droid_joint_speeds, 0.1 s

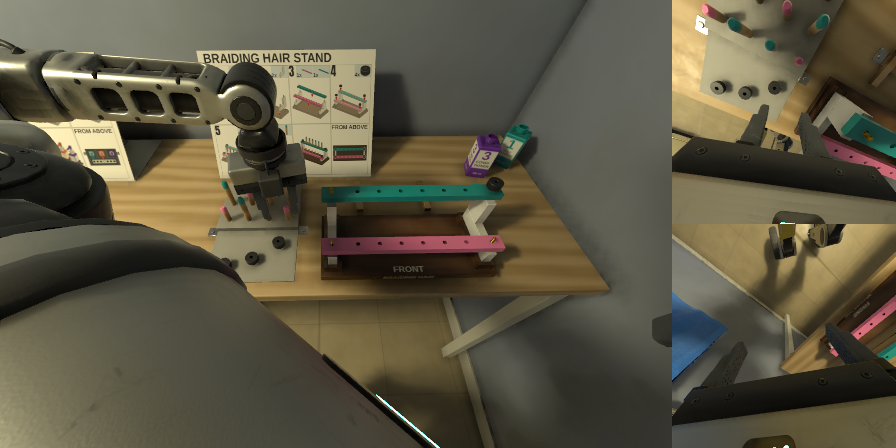R joints 107 56 -80 132 -66 101 -101, 295 -187 292, 0 0 -100, 0 100 0, 110. L joints 64 87 -73 136 82 -84 100, 285 317 130, 0 0 -100, 78 -62 0, 42. Torso joints 466. Base. Head 37 53. Camera 99 45 491, 49 37 -79, 60 -80 0

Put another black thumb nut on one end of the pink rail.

[0.00, 0.00, 0.00, 0.00, 0.00, 0.00, 0.01, 0.00, -0.46, 0.03, -0.36, -0.15, -0.57, 0.61, -0.05, 0.62, 0.000, 0.000, 0.000, 0.00, 0.00, 0.00]
